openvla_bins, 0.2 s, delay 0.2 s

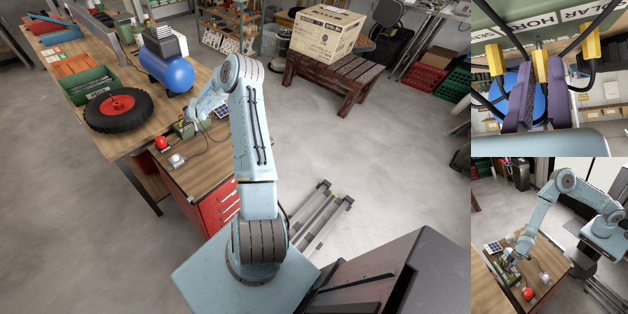R -244 -192 983, -48 2 88, -74 52 -42, 13. Camera 1496, 0 -62 -79

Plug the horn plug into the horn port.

128 131 132 128 128 128 0
